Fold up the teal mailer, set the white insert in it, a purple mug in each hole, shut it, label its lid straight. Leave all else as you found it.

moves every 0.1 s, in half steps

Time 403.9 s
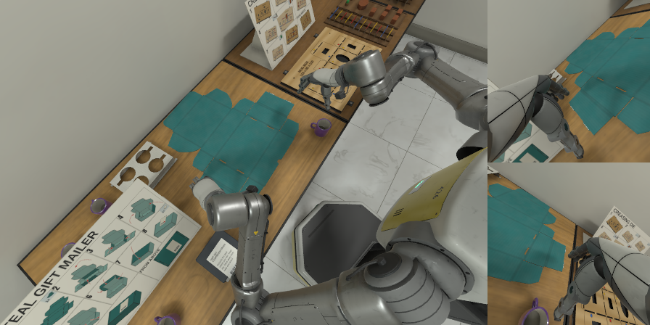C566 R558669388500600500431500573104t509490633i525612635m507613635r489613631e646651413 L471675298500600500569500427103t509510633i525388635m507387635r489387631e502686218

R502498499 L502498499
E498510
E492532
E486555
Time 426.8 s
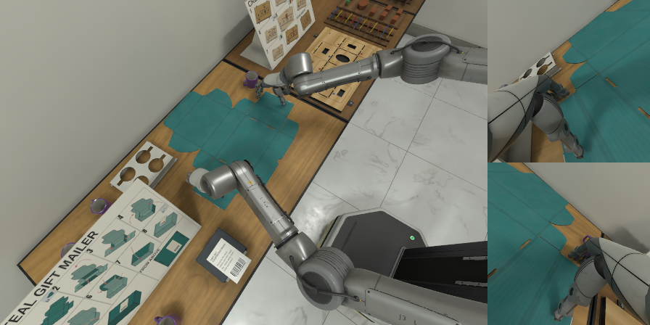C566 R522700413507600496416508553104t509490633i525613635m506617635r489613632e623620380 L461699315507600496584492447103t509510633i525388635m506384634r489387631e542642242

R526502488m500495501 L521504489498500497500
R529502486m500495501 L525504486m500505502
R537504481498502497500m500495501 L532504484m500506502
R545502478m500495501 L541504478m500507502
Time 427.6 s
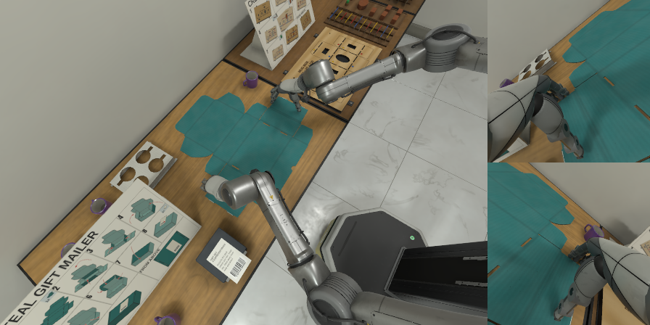C566 R539700404506600496416507554104t509490633i524612635m507612635r489613632e644622392 L476699308506600495584492446103t509510633i525387635m506387635r489387631e550654227

R570502464498502497500i500500501 L562504467
R570504464i500501500m499498500 L565504468
R572504463498502497500 L566504467500502496500
R575502461 L568504465m500503500
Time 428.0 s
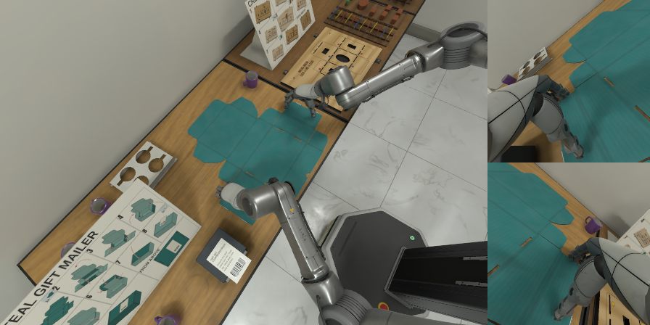C566 R554700397506600496417507556104t509490633i524613635m506612635r489613632e658625397 L490699301506600496583493445103t509510633i525387635m506388636r489387631e557661217

R575502461m500498501e555498515 L567504464498502497500e528520458
R572502463498502497500i501500500 L566504467
R568502465 L563504469498502497500m501502501
R566504467 L561504470
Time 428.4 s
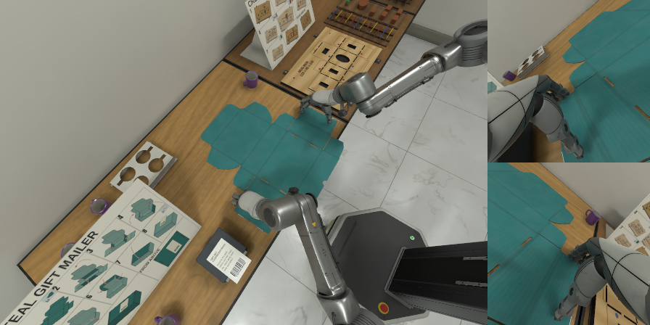C566 R569699389506600496418508557104t509490633i525613634m506612636r489613632e671625399 L503699294506600496583493444103t509510633i525387635m506388635r489387631e565666207

R563504469498502497500m500498500 L557504470498502497500m501502501
R557504470 L552504474
R550504475e531496504 L545504478497502495500m500502500
R544502476i499499501e527494504 L539504479
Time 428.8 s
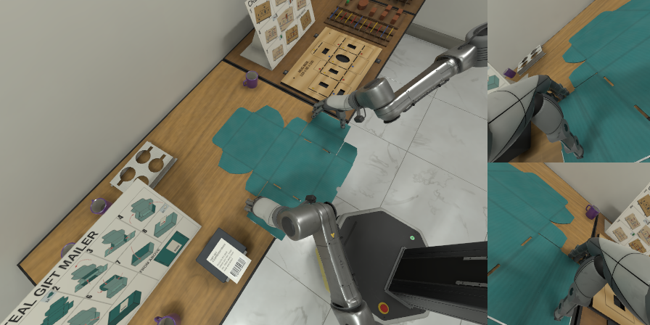C566 R581700383506600496418508557104t509490633i525613634m506612635r489613632e680626400 L514699289506600495582492443103t509510633i525387635m507387635r489387631e572669201

R537502481e523498502 L534504483
R528502484496502498500m500498501e517500501 L528504484
R521504489i500499500e510498501 L520504490
R515502493499500498500 L513502494
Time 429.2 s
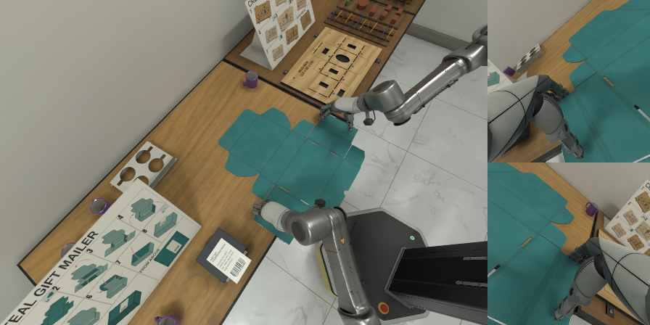C566 R587699380506600495419508558104t509490633i525611635m506613635r489613632e685625400 L520699286506600495582492443103t509510633i525387635m507387635r489387631e575670198

R503490498 L503490501499502498500i500502500
R493474504i500502499 L493474504m499503501
R492454505i500504499m500501500 L492454505m500500501
R495444503 L495444503i500499500m500498500
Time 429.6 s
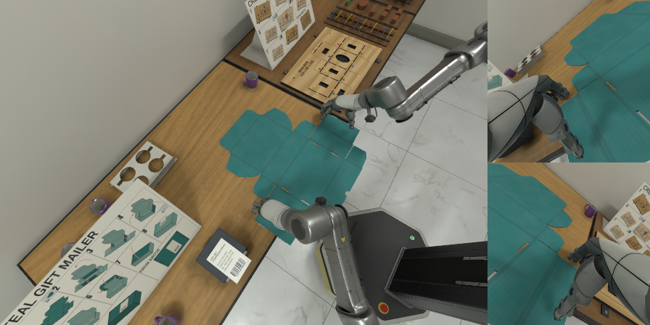C566 R586694381507600495419509558103t509490633i524608636m506611636r489613632e685622402 L519694287507600494581491442103t509510633i525389635m506389636r489387631e572669199

R497446502m500502499 L496446500i500499500
R498458501 L497458499
R500476500 L500476500
hold
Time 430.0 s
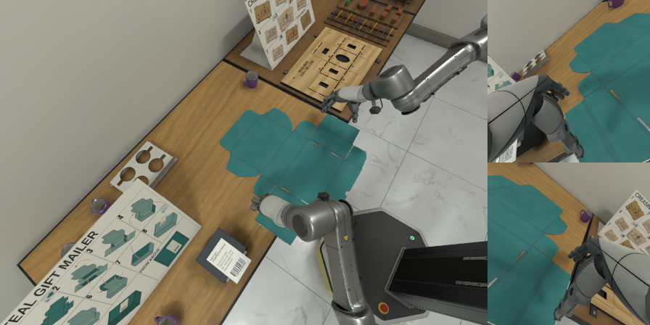C566 R586686381507600495419509558104t509490633i525612635m506613635r489613632e684618404 L519686287507600494581491442103t509510633i525388635m507387636r489387631e569667201

hold
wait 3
R497500499 L499500498
hold
hold
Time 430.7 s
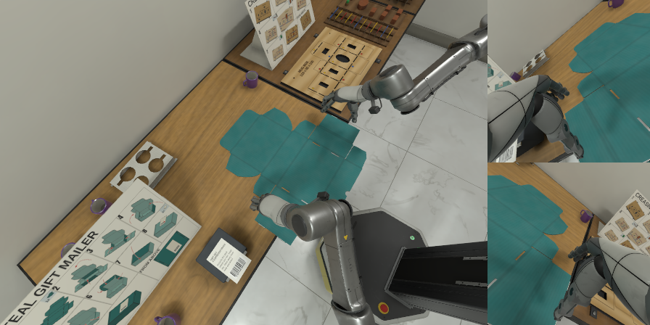C566 R585686382507600495419509558104t509490633i525612635m506613635r489613632e684618404 L518686287507600494581491442103t509510633i525388635m507387636r489387631e569667201

L502500499
hold
hold
Re506532487
Re515570469
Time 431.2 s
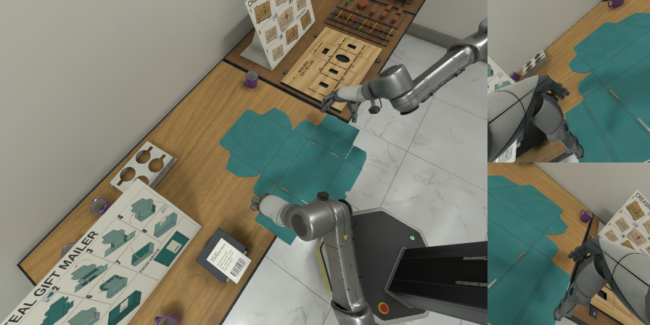C566 R585686382507600494419509558104t509490633i525612635m506613635r489613632e685620403 L518686287507600494581491442103t509510633i525388635m507387636r489387631e569667202

Re518590455
Re513594446
Re508596438
Re499596429
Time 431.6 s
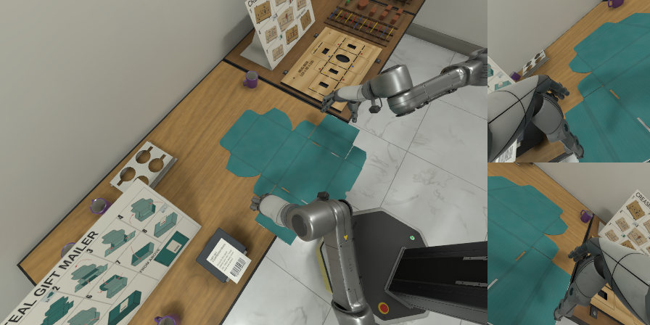C566 R585686382507600494419509558104t509490633i525612635m506613635r489613632e689640391 L519686287507600494581491442103t509510633i525388635m507387636r489387631e569667202

Re492594422
Re483590415
Re475584409
Re467576405
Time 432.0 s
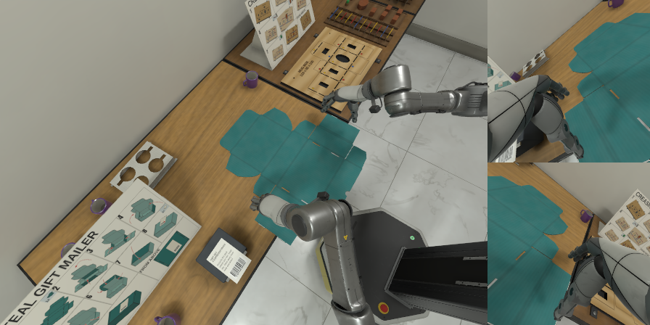C566 R585686382507600494419509558104t509490633i525612635m506613635r489613632e687660373 L518686287507600494581491442103t509510633i525388635m507387636r489387631e569668202

R499498498e459568400
Re450558397
Re444550396
Re438540397
